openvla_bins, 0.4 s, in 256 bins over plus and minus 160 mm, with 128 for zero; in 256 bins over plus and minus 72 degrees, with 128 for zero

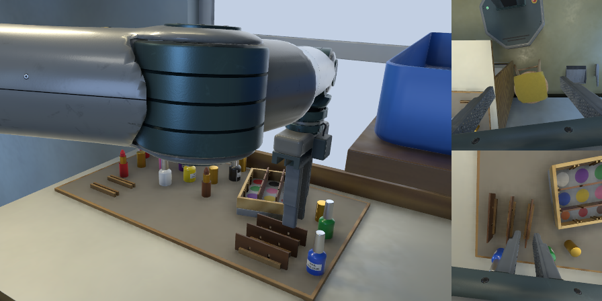R 122 117 689, -3 93 36, 54 -29 79, 24. L -625 -206 732, -3 93 36, -92 -17 34, 128. Base. Camera 419, 3 -93 -36

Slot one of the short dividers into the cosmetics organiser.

122 125 132 128 128 128 49 128 128 128 128 128 128 255 128 128 128
